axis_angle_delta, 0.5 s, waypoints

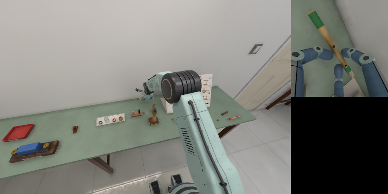R 682 46 66, 48 0 -88, 48 -84 26, 20, tips 0 -21 133, 10 6 148, -19 9 133. Base. Camera 54 192 698, 70 -16 -70, -22 -98 0

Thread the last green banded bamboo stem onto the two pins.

position: -3.8 -3.5 7.2; rotation: -0.49 0.03 0.87 26.7; gripper: 0.5; thumb: 0.0 0.0 0.0; index: -0.6 -0.4 -0.3; middle: 0.1 0.1 0.0
base: 0.0 0.0 0.0
